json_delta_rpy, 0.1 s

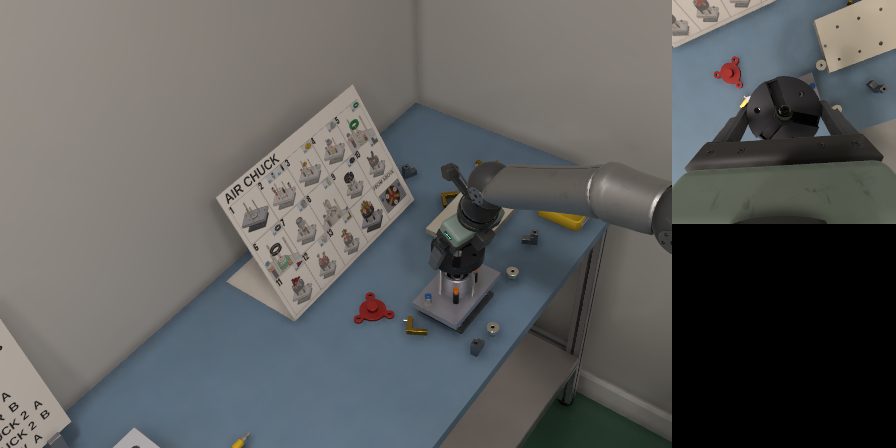R 629 148 157, 34 3 -94, 8 -100 0, 99. Base. Camera -197 790 1256, 64 -31 -70, -51 -85 -9

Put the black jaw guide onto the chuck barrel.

{"arm": {"position": {"x": 0.3, "y": -0.1, "z": -4.0}, "grip": 0.80}}
